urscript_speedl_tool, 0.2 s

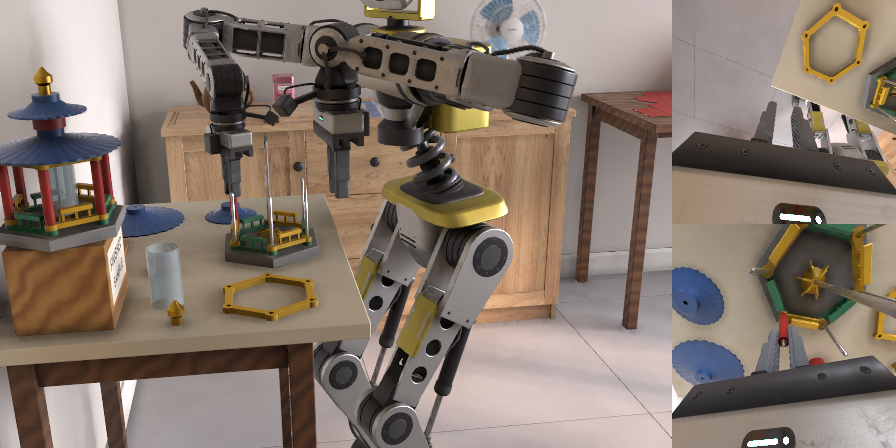R -211 443 1500, 0 100 0, 52 0 -86, 14. L -4 344 1163, 0 100 0, -27 0 96, 22. Base. Camera 1358, -1 33 94, 100 2 0

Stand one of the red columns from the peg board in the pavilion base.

speedl(in_tool([0.000, 0.000, 0.006, -0.02, -0.04, 0.00]), a=5) # right
rq_move(194) # right
speedl(in_tool([0.000, 0.000, 0.000, 0.00, 0.00, 0.00]), a=5) # left
rq_move(204) # left
set_base([0.000, 0.000, 0.00])
